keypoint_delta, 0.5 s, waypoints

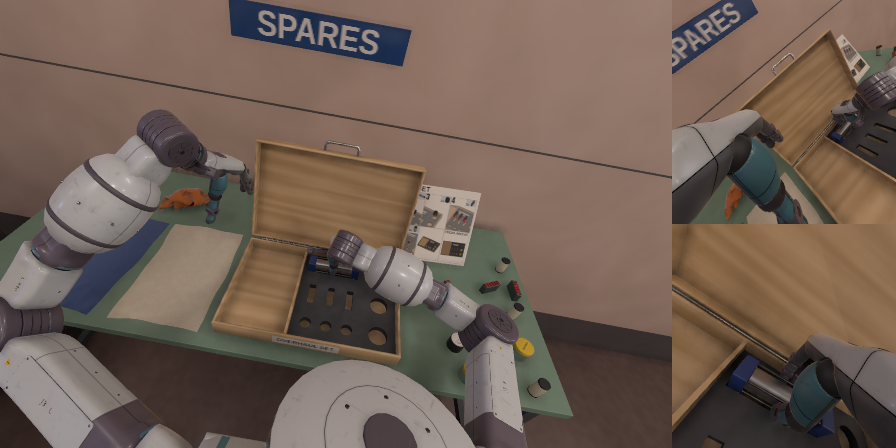R 110 871 740, 1 100 2, 13 -2 99, 32, tips 22 30 153, 30 81 155, 6 82 154. L -203 547 646, 0 100 1, -44 1 -90, 119, tips 21 14 152, 30 -130 154, 6 -130 154. Base. Camera 928, 9 67 74, 99 -13 0

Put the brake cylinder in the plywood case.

R500504499501499515498500485t503529492i500480494m500490496 L500500500t500500500 B500500500
